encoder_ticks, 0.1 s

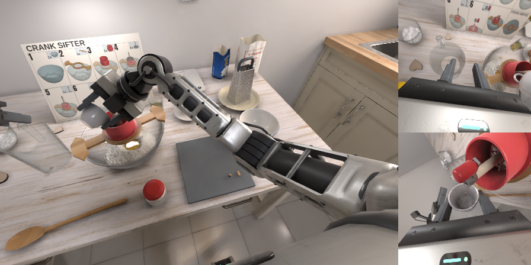R joints 46 -2 -38 83 -117 71 70, 484 154 220, 9 84 -53, -32 -48 -82, 58. L joints 41 69 -34 113 -120 70 30, 511 340 228, 62 -6 -78, -9 -100 0, 40. Torso joints 470. Base. Head -16 50. Camera 114 -21 519, 62 -17 -76, -27 -96 0
2568,2024,1611,2988,717,2857,2844,58,2510,2830,1665,3335,678,2848,2391,40,470,0,0,2048,1869,2615

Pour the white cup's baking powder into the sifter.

2516,2010,1654,3000,701,2815,2904,48,2507,2831,1665,3336,676,2845,2392,40,471,0,0,2048,1870,2615
